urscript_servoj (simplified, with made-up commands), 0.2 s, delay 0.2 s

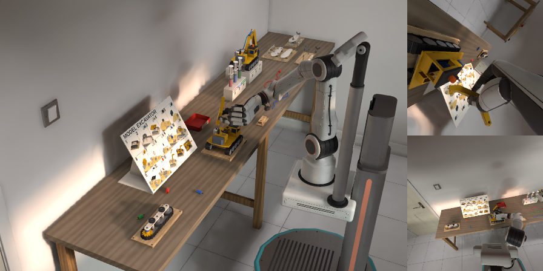R joints 40 -2 134 50 93 100, 548 -62 200, 97 21 -13, -24 91 -33, 4, tips 23 49 177, 22 83 178, 10 64 88, -14 61 79, -31 59 72. Torso joints 426. Base. Camera -174 2011 1447, 31 -79 -53, -93 -37 0
servoj([0.7025, -0.0278, 2.3463, 0.8722, 1.6174, 1.7419])
rq_move(248)
set_thumb([0.023, 0.049, 0.177])
set_index([0.022, 0.083, 0.178])
set_middle([0.010, 0.064, 0.088])
set_ring([-0.014, 0.061, 0.079])
set_little([-0.031, 0.059, 0.072])
set_torso([0.426])
set_base([0.000, 0.000, 0.0000])

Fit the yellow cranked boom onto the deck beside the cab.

servoj([0.7604, -0.0203, 2.3254, 0.9007, 1.6475, 2.0103])
rq_move(255)
set_thumb([0.025, 0.069, 0.170])
set_index([0.026, 0.063, 0.170])
set_ring([-0.014, 0.062, 0.078])
set_little([-0.030, 0.059, 0.072])
